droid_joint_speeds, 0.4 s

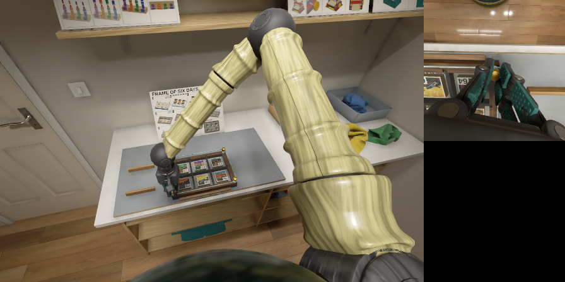R joints 113 20 39 119 92 43 -66, 589 -52 934, 0 0 -100, 44 90 0, 14. Torso joints 799. Base. Head -24 44. Camera 125 -34 1651, 66 -29 -70, -41 -91 0

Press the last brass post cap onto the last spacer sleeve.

[0.01, 0.01, 0.00, 0.01, 0.01, 0.01, -0.01, 0.79, 0.001, 0.000, 0.000, 0.000, 0.00, 0.00]
